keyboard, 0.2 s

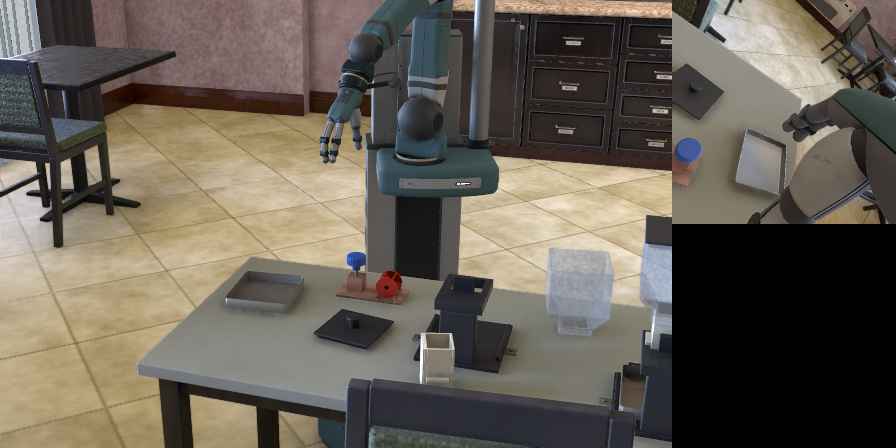R 14 563 1918, 1 100 0, -56 0 -83, 96, tips 15 -12 123, 24 105 124, 6 106 125. Base. Camera 1585, 0 36 93, 100 1 0

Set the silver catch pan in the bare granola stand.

> a7 f8 s3 e2 l1 x16 thumb 0 12 1 index 1 -15 1 middle 0 -12 0
